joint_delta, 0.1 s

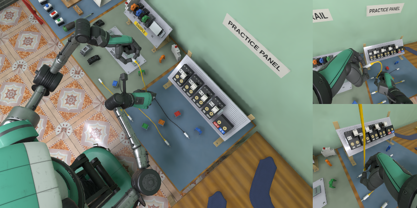R joints 81 2 -75 84 23 -99 133, 588 109 129, 42 39 -82, 62 -78 -5, 0, tips 18 34 106, 19 56 108, 6 44 70, -10 40 62, -21 39 56. L joints 75 38 -23 92 70 -91 44, 593 180 329, -1 -57 -82, -100 1 0, 0, tips 17 -35 106, 19 -55 108, 7 -45 63, -10 -43 56, -22 -42 51. Torso joints 218. Base. Camera 382 -212 1125, 19 23 -95, 77 -64 0

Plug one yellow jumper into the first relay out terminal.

R500500500500500500500499t501504499i501496497m500500497r500500497l500501498 L500500500500500500500499t500496498i501503499m500500500r500500500l501501501 B500500500
